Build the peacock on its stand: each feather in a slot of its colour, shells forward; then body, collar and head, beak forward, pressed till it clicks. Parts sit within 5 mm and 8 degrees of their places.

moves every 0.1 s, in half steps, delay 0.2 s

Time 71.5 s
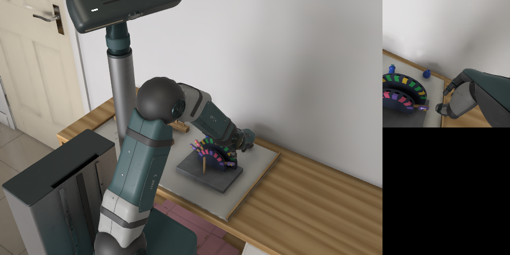C539 R537735512494597523578490562013t515527624i515567625m506544574e485627427

B434500497
B439500499
B446500498
B453500497
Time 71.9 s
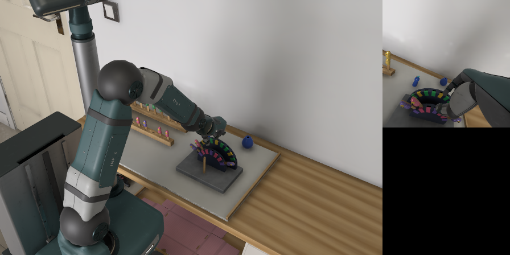C539 R516735529495597523579490561013t515527624i515567625m506544574e462627444

B462500498
B471500498
B480500498
B490500499
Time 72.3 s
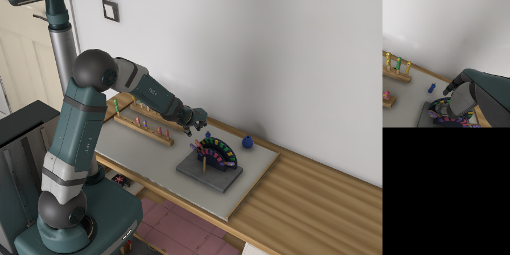C539 R502735540495597523579490560013t515527624i515567625m506544574e447627457

B494500500
B490500501
B480500502
B470500502
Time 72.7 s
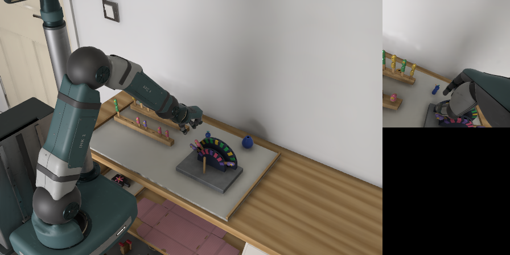C539 R500735542495597523579490560013t515527624i515567625m506544574e442627460

B461500503
B453500503
B445500503
B439500503
